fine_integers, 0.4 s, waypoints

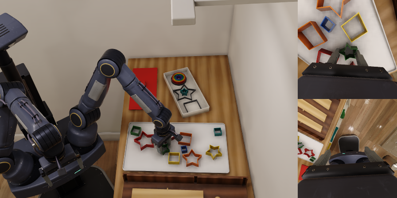R 377 7 311, 0 0 -100, 0 -100 0, 110. L 321 456 27, 0 0 -100, 24 -97 0, 51. Base. Camera 1091 2 1358, -60 31 -74, 53 84 -8
37692,695,31053,31393,-10,-21,11000,32092,45552,2681,-31160,-3806,-18,5119,0,0,0

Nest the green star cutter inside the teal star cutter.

37624,711,31077,31404,-10,-5,11000,29973,48167,7709,-31145,-3800,-58,4560,6,29,-11
